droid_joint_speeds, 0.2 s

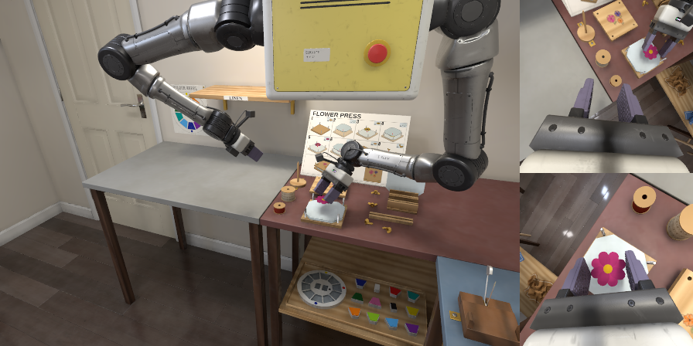R joints 4 17 -51 95 -126 74 -79, 234 21 87, -35 55 -76, 85 53 0, 56. L joints 48 79 -117 133 -32 -23 -102, 242 266 228, 45 -54 -71, -77 -64 0, 40. Torso joints 662. Base. Camera -744 14 633, 88 21 -43, 21 -98 -5

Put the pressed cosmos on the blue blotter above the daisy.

[-0.18, 0.00, 0.14, -0.17, -0.08, -0.43, 0.05, 0.43, 0.00, 0.00, 0.00, 0.00, 0.00, 0.00, 0.00, 0.58, 0.000, 0.000, 0.000, 0.00]
